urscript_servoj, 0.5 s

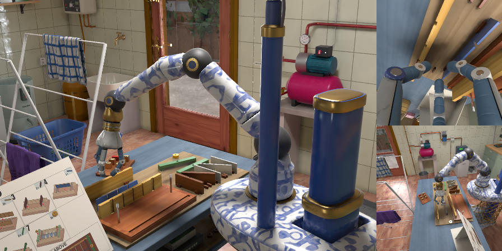R joints -24 42 10 81 9 53 -163, 518 339 114, -4 25 -97, -99 -17 0, 32, tips 0 -24 147, 20 12 147, -20 12 146. Torso joints 508. Base. Camera -812 1000 785, 75 -58 -33, -62 -78 -2
servoj([-0.4146, 0.7252, 0.1820, 1.4102, 0.1505, 0.9213, -2.8526])
rq_move(198)
set_thumb([0.000, -0.024, 0.147])
set_index([0.020, 0.012, 0.147])
set_middle([-0.020, 0.012, 0.146])
set_torso([0.508])
set_base([0.000, 0.000, 0.0000])

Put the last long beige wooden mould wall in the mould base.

servoj([-0.2669, 0.8655, 0.3558, 1.2836, 0.0927, 0.9177, -2.8934])
rq_move(197)
set_thumb([0.000, -0.025, 0.147])
set_middle([-0.021, 0.012, 0.147])
set_base([0.000, 0.000, -0.0001])
